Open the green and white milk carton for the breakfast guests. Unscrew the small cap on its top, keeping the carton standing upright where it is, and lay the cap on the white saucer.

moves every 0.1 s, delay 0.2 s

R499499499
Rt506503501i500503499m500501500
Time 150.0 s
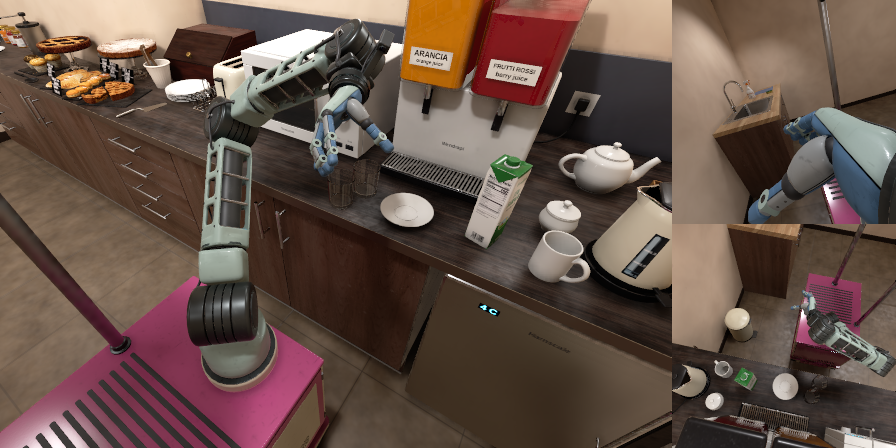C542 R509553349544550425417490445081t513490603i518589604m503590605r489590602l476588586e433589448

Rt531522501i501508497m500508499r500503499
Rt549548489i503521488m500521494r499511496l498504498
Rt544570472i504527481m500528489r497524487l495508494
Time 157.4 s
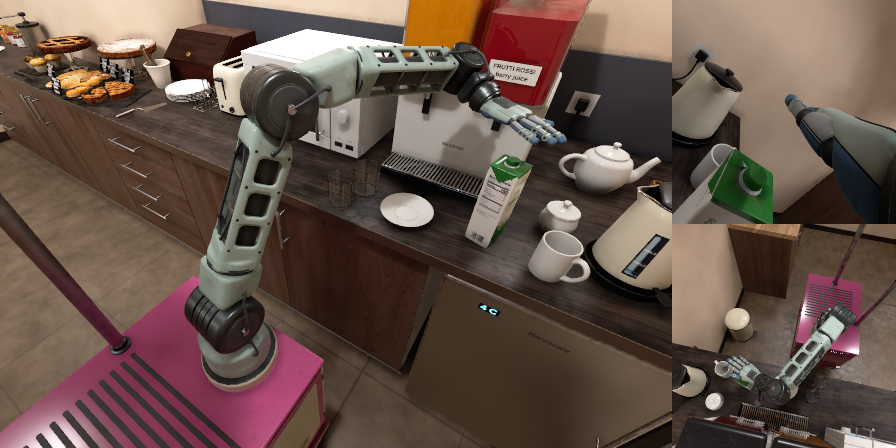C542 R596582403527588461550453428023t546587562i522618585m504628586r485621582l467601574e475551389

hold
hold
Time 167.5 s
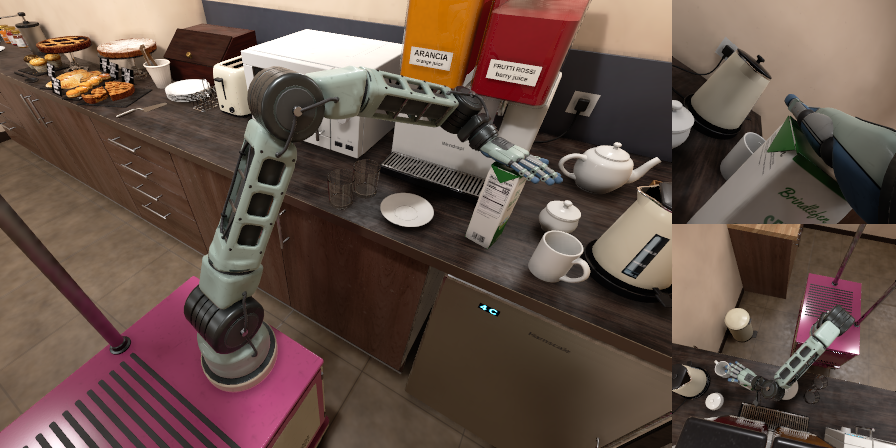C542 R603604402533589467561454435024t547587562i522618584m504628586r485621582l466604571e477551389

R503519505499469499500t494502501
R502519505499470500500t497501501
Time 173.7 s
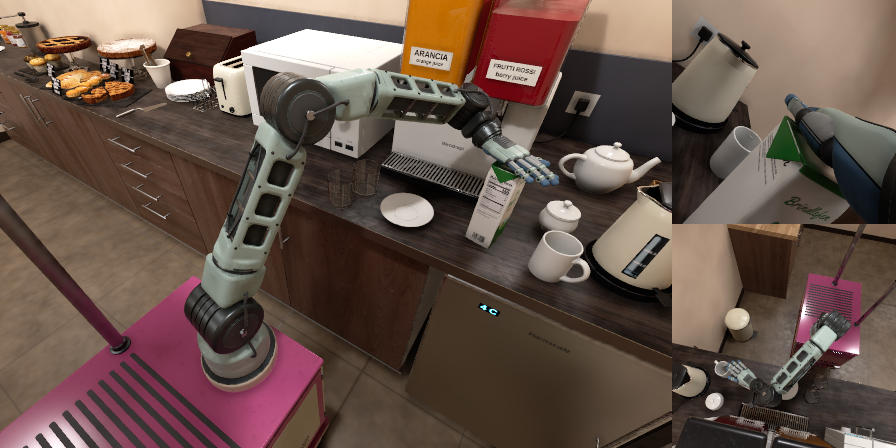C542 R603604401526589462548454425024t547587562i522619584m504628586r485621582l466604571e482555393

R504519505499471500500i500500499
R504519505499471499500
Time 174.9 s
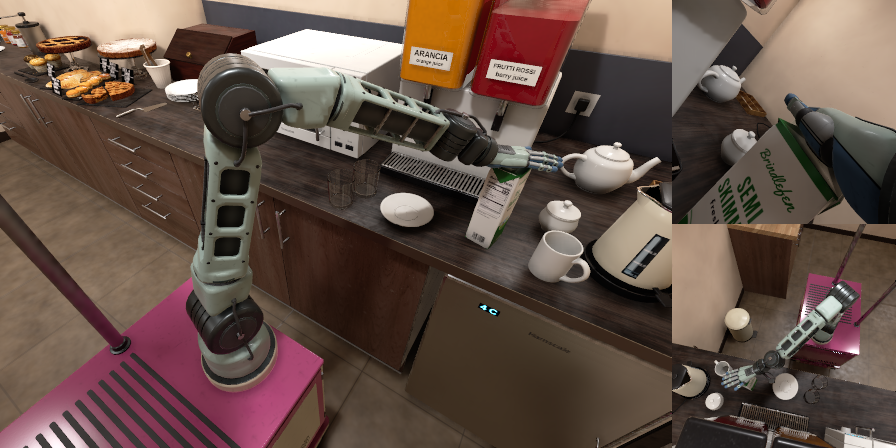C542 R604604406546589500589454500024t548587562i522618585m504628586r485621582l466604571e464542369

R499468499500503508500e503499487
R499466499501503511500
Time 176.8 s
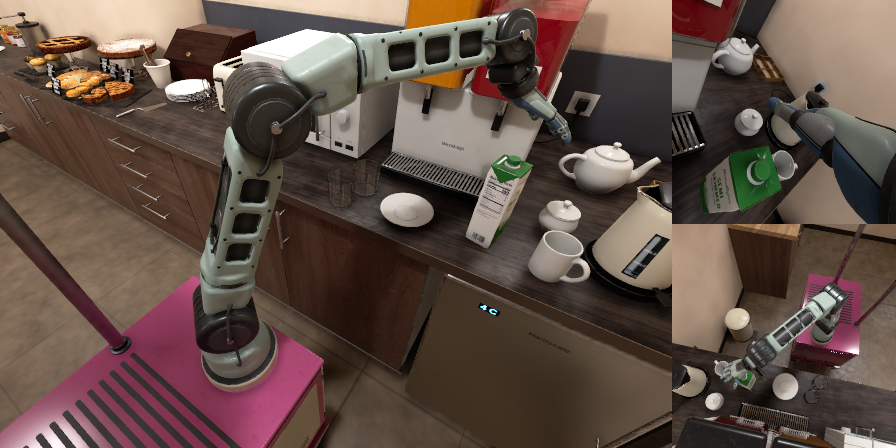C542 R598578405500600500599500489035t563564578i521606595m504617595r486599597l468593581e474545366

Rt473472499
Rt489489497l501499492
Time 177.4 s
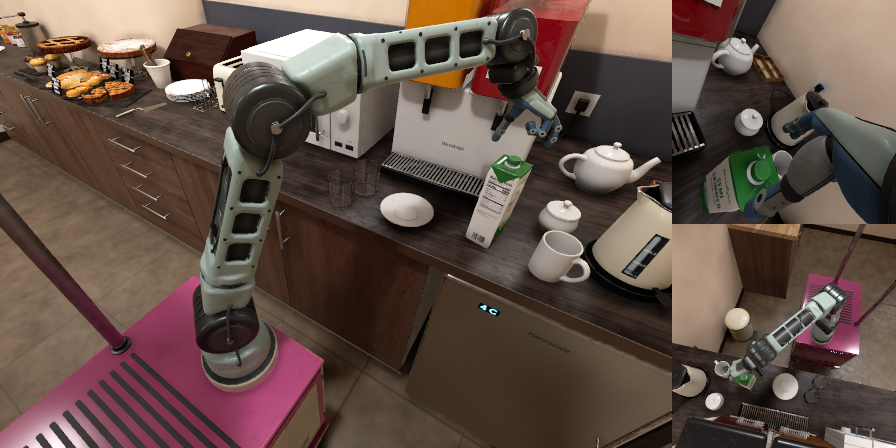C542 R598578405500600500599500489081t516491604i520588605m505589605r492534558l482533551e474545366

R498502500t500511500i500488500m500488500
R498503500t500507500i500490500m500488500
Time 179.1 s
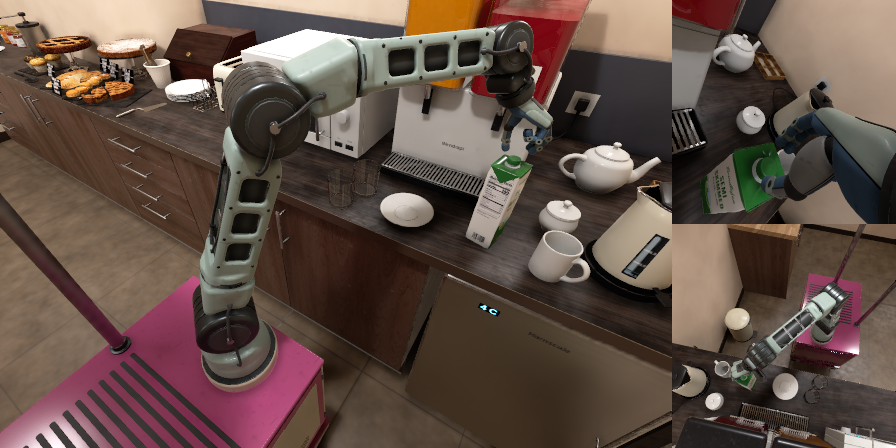C542 R598583405500600500599500490036t513515604i520564605m505564605r492534555l482533550e474545366

R499507499
R499504499
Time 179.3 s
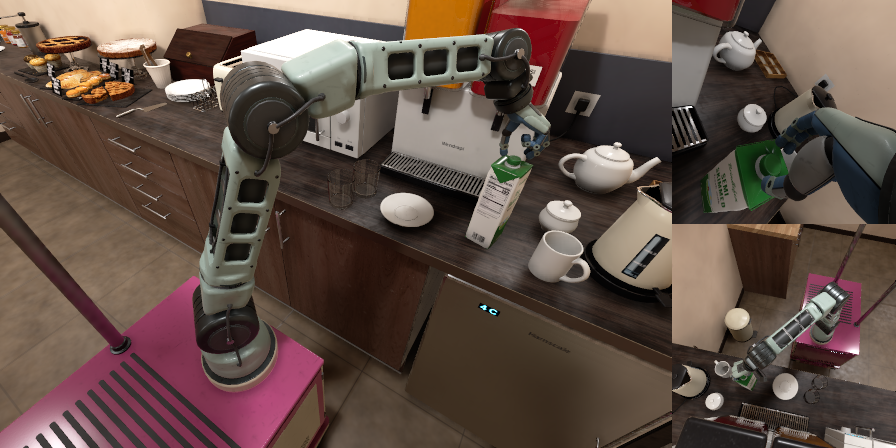C542 R598585404500600500599500490036t513515604i520564605m505563605r492534555l482533550e473544366

hold
R498499500
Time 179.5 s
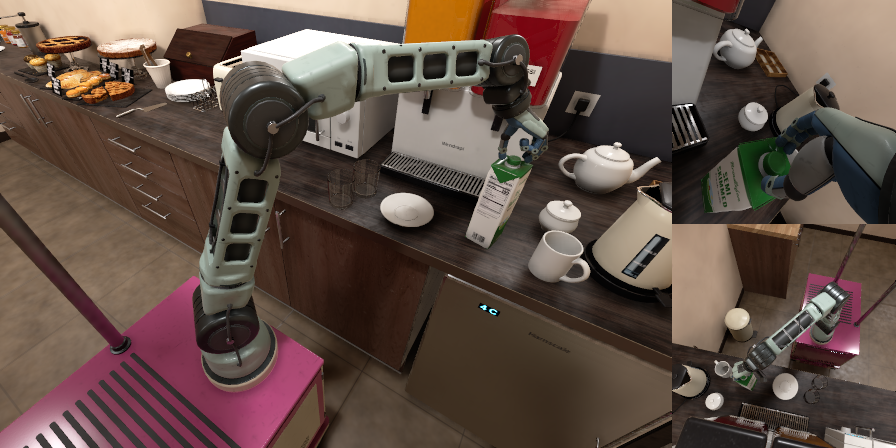C542 R598587404500600500599500490036t513515604i520564605m505563605r492534555l482533550e473544366

hold
hold
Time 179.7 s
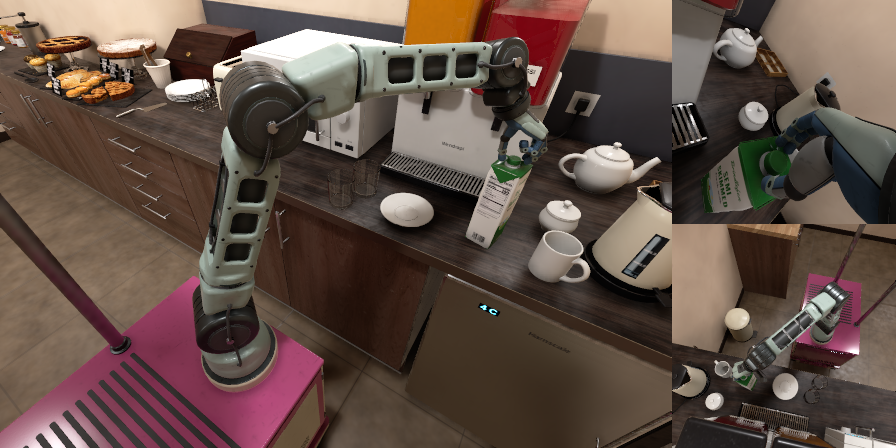C542 R598588404500600500599500490036t513515604i520564605m505563605r492534555l482533550e473544366

Rt500504500i500496500m500496500
Rt500505500i500495500m500495500
hold
Rt500504500i500495500m500495500
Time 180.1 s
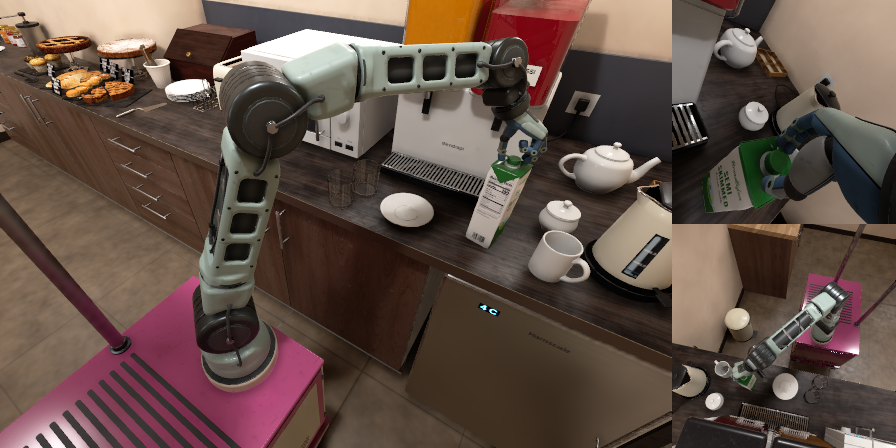C542 R597588404500600500599500490035t513515604i520563605m505563605r492534555l482533550e473544366

Rt500504500i500495500m500495500
Rt500504500m500495500
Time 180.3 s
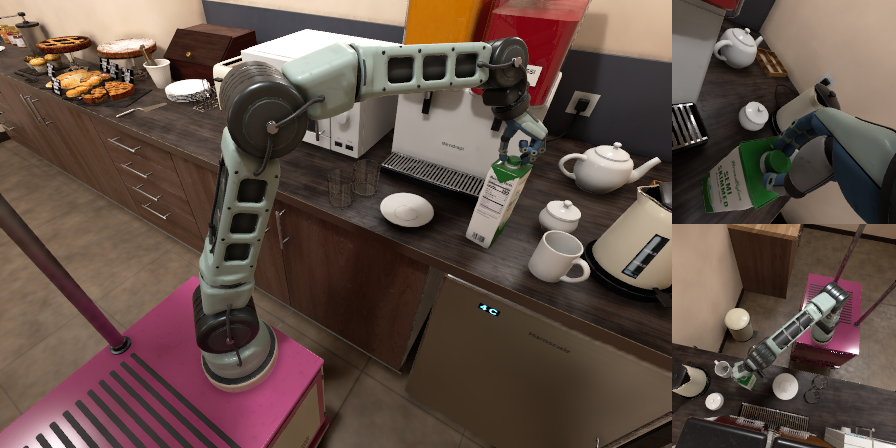C542 R597588404500600500599500490028t513519604i520559605m505559605r492534555l482533550e473544366

Rt500504500i500501500m500501500
Rt500504499i500498499m500498499
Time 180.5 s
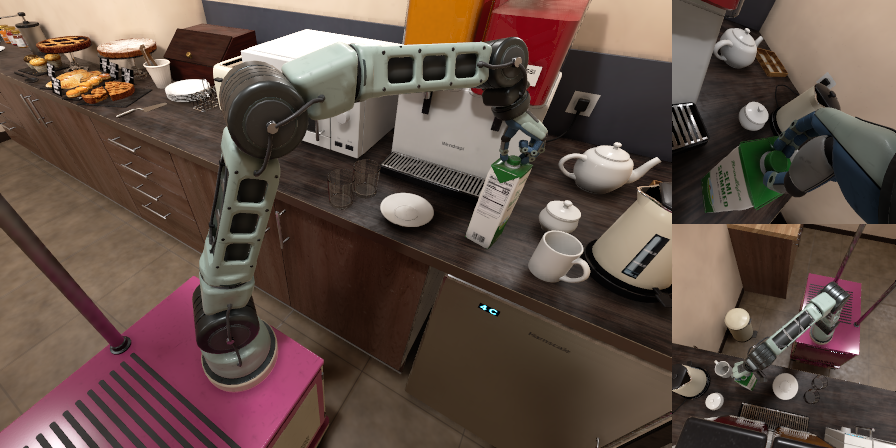C542 R597588404500600500599500490024t513521604i520557605m505557605r492534555l482533550e473544366

Rt501510498i499495499m500495498r500500498l501500498
Rt501514496i499491498m500491497
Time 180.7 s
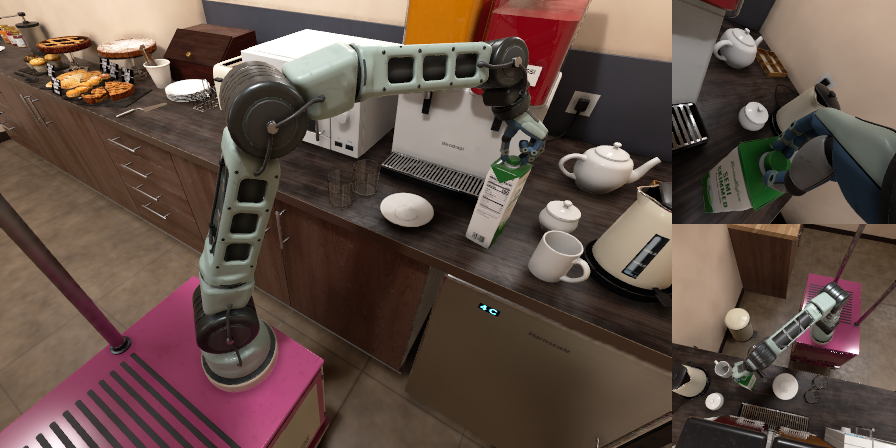C542 R598588404500600500599500490023t513521605i520557606m505557606r492534555l482533550e473544366

Rr500500497
Rt501514496i499491498m500491497l501500498
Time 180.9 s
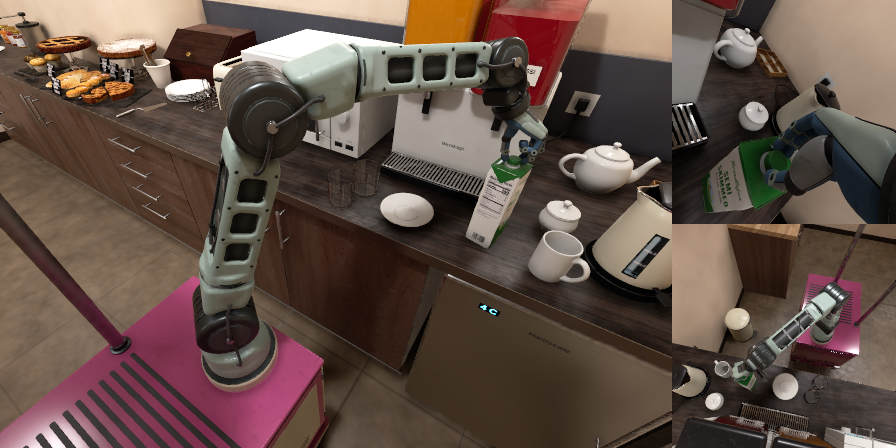C542 R597588404500600500599500490022t513522604i520557605m505557605r492534555l482533550e473544366

Rr500500498
Rr500500498l500500498
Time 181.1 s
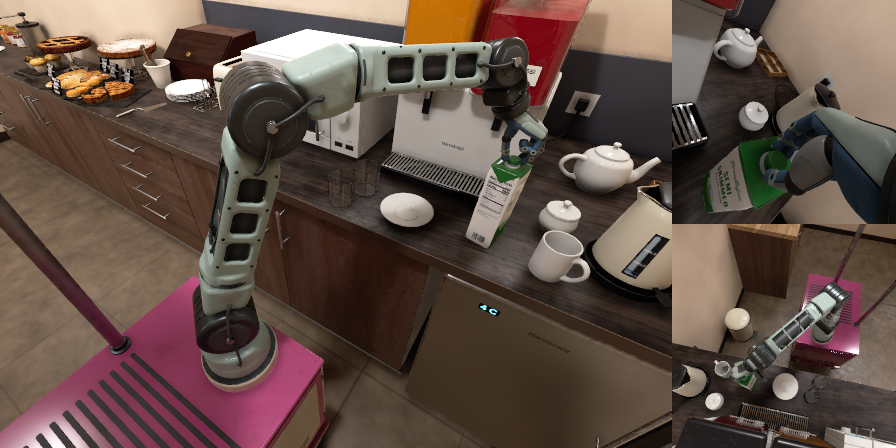C542 R597588404500600500599500490021t513523604i520556605m505556605r492534553l482533548e473544366

Rr500500498l500500498
hold
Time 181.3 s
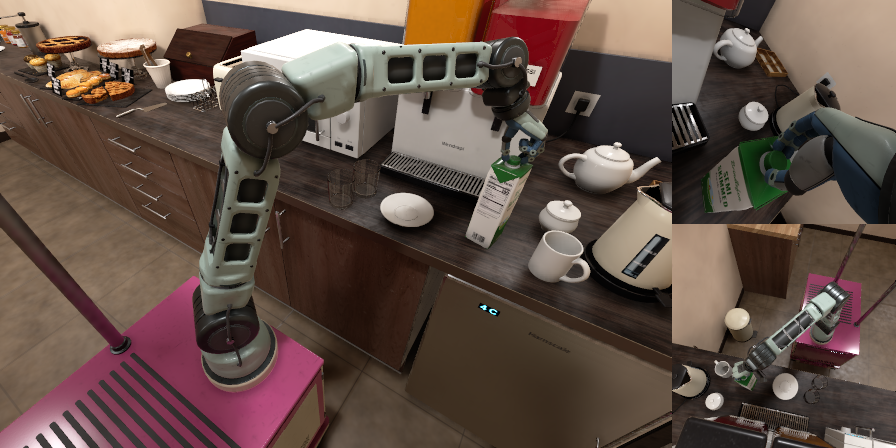C542 R598588404500600500599500490020t513523604i520556605m505556605r492534552l483533547e473544366

R499498500r500500498l500500498
R499496500
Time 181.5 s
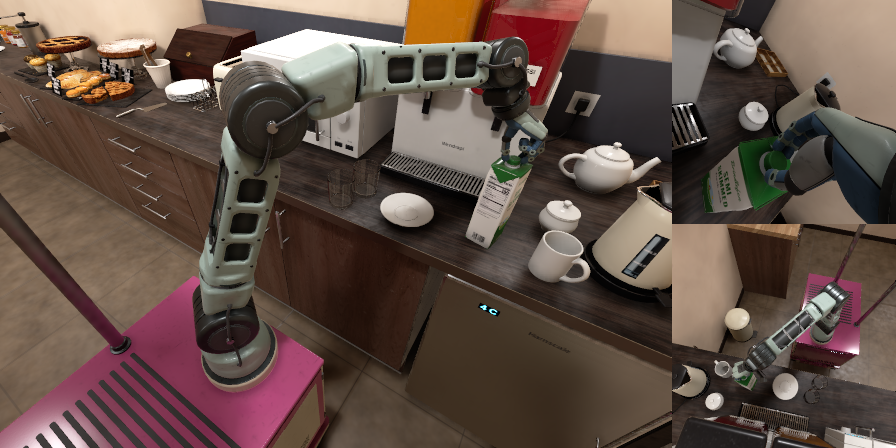C542 R597588404500600500599500490020t513523604i520555605m505556605r492533551l482533546e473544366

R498493499
R498490499r500501498l500501499
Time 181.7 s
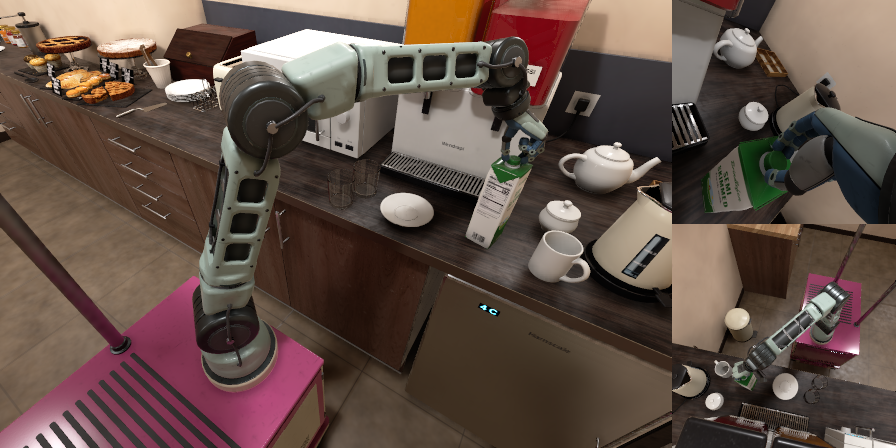C542 R598588404500600500599500490020t513523604i520555605m505556605r492533550l482533545e473544366

R498489499
R499492500
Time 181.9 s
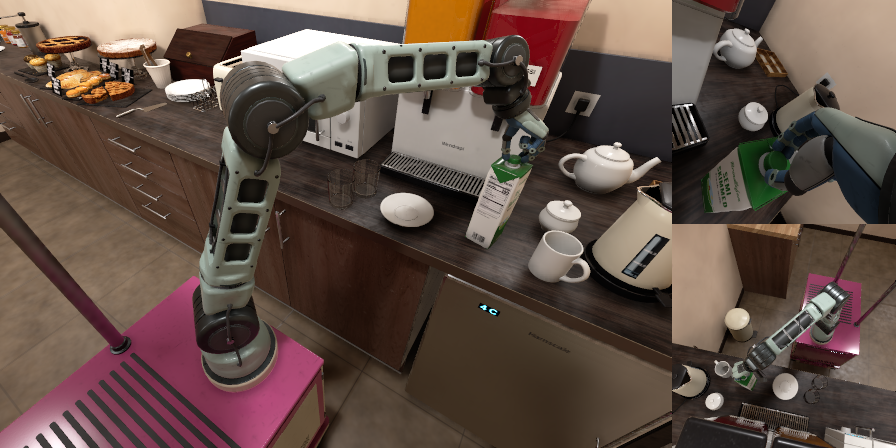C542 R597587404500600500599500490020t512522604i520555605m505556605r492533549l482533544e473544366

hold
hold
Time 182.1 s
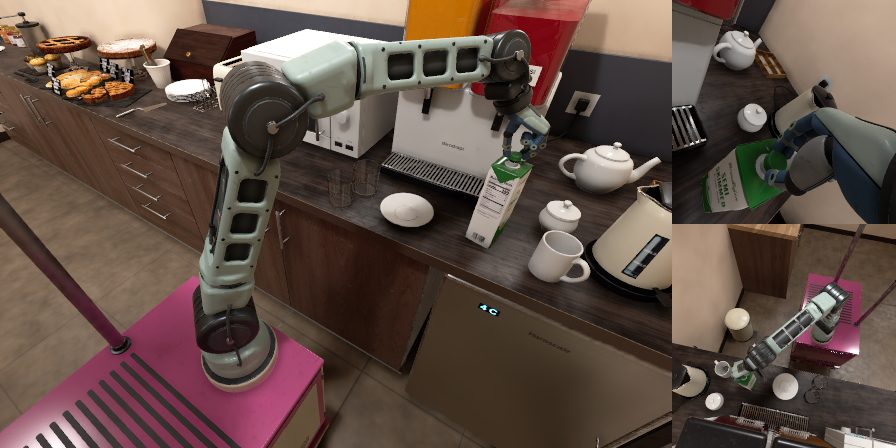C542 R597585404500600500599500490020t512522604i520555605m505556605r492534548l482534544e473544366

hold
R491490503500496499500t502515496r500501499l500501499
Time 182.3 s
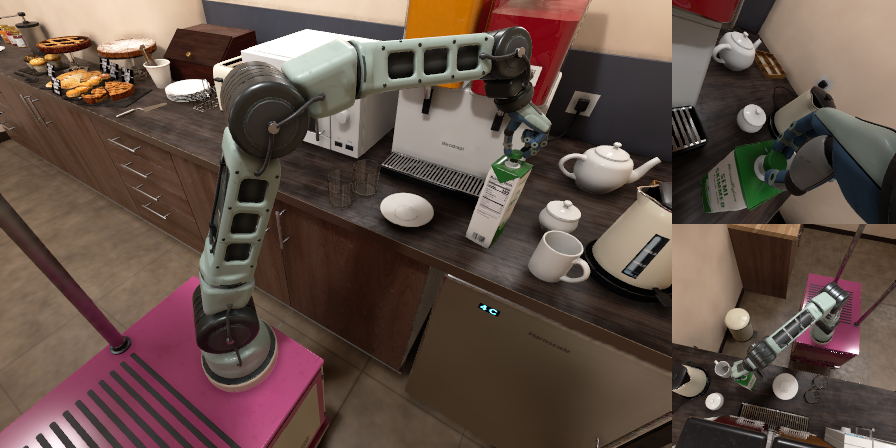C542 R598584404500600500599500489020t512522604i520555605m505556605r492534548l482534544e473544366

R481483508500491499500
R466482515500482500500
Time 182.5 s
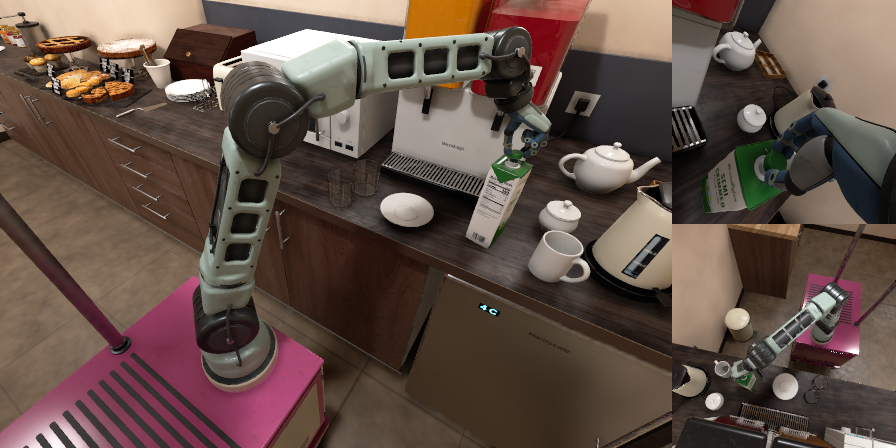C542 R598584404500600500599500490020t512522604i520555605m505556605r492534548l482534544e473544366

R454488522500472500500
R447505525500462500500
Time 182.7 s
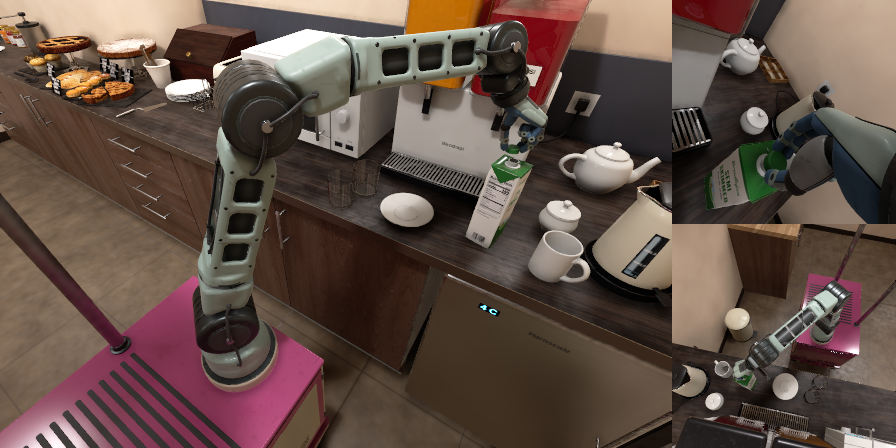C542 R594581406500600500600500496020t513522604i520555605m505555605r492535547l482535543e470543364

R447526525500457500500
R449540524500457500500
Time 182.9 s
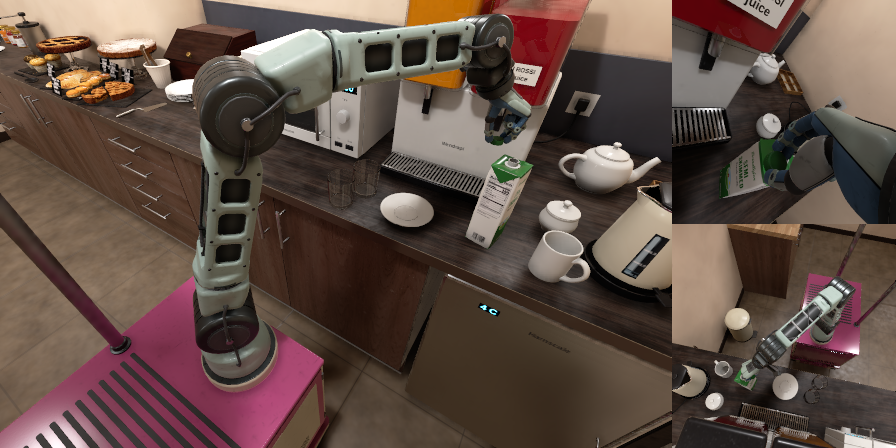C542 R585578411500600500599500516021t513522605i520555605m505555605r492535547l482535543e463541361

R453546523500461500500
R458551521500466500500
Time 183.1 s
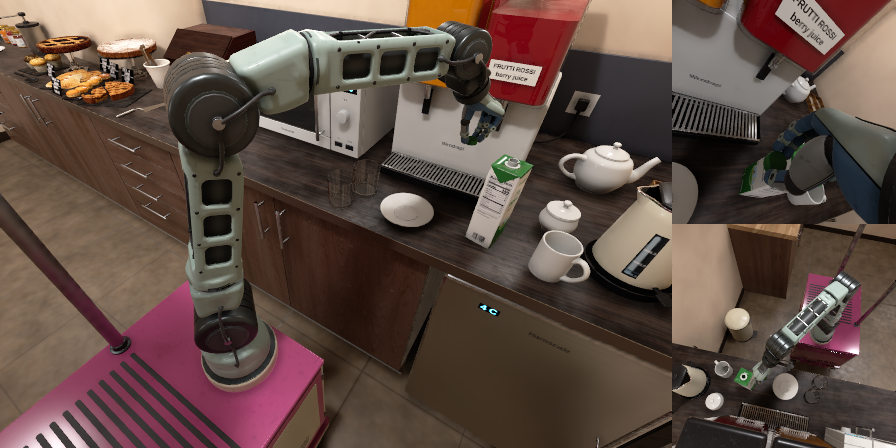C542 R573584416500600500588500547021t513522605i520555605m505555605r492535547l482535543e455540358

R465553517500472500500
R473557513501478500500
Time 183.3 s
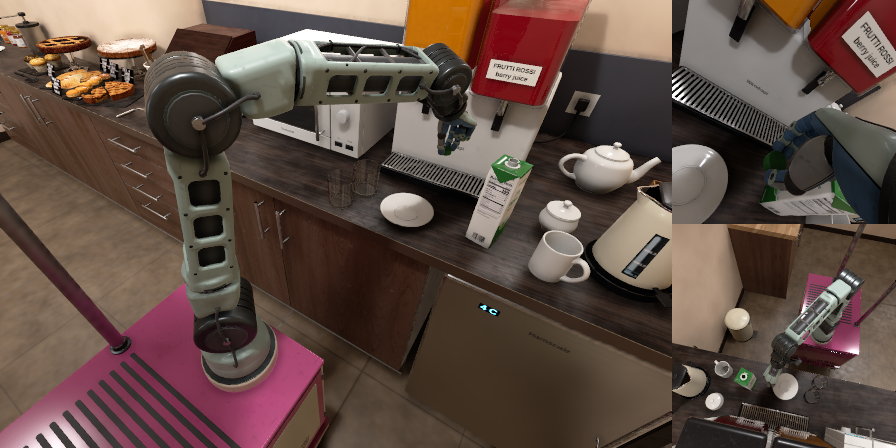C542 R563594422500600499570500571020t513522605i520555605m505555605r492535547l482535543e451539357

R479560510500483500500
R488555505500489500500
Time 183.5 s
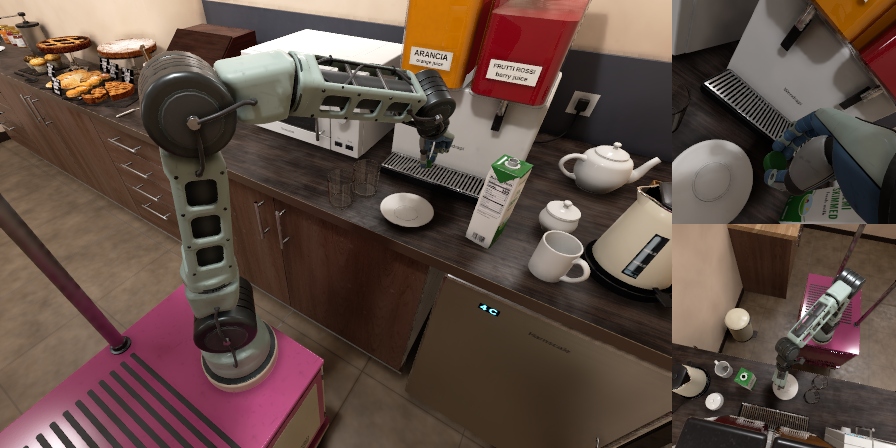C542 R555606425500600499554500584020t513522605i520555605m505555605r492535547l482535543e450539357

R494547502500493500500
R498535500500496500500
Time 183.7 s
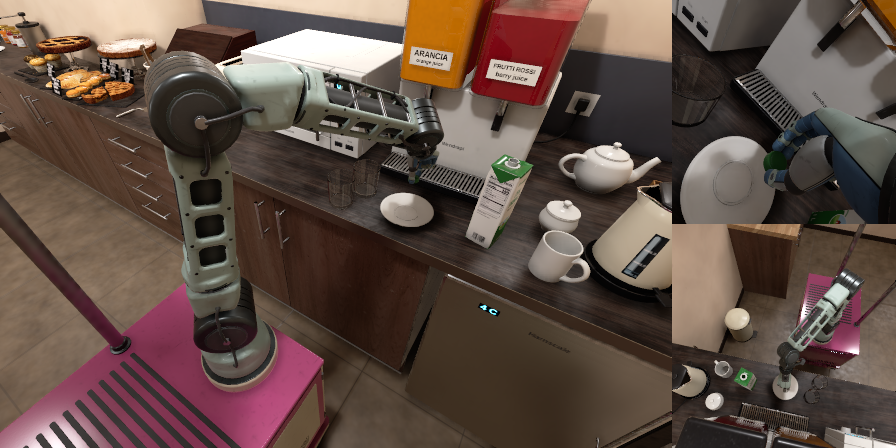C542 R550619428500600500542500591021t513522605i520555605m505555605r492535547l482535543e453539358

R499523499500498500500
R499510499500499500500
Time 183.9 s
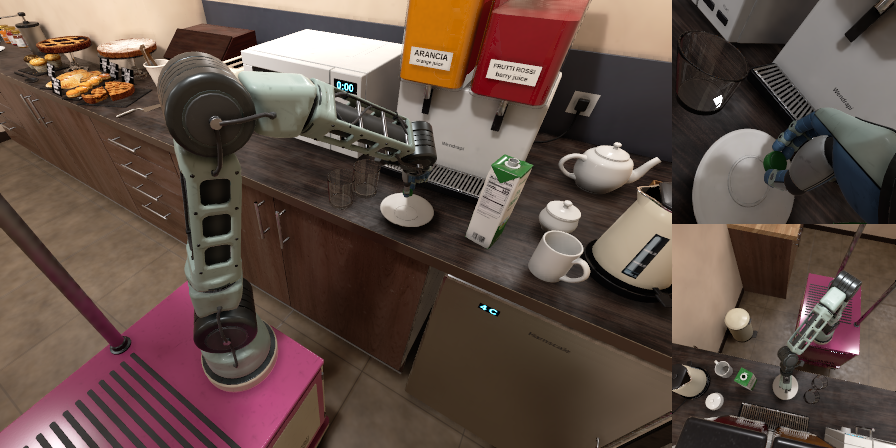C542 R549630428500600500537500593021t513522605i520555605m505555605r492535547l482535543e457540359

R499502499
hold
